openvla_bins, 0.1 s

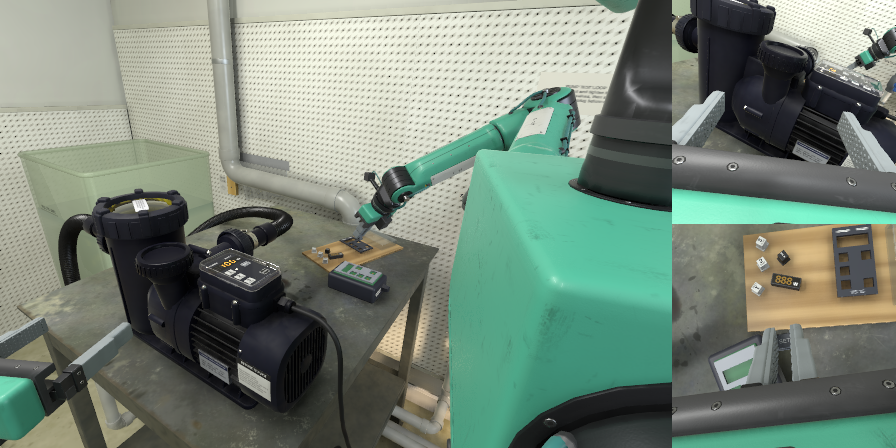R 70 26 975, -42 59 69, 72 -24 65, 13. L -315 132 405, 14 -31 94, 99 1 -15, 110. Base. Camera 534, 5 -92 -39

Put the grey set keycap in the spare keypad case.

129 136 116 129 116 124 22 128 128 128 128 128 128 255 128 128 128
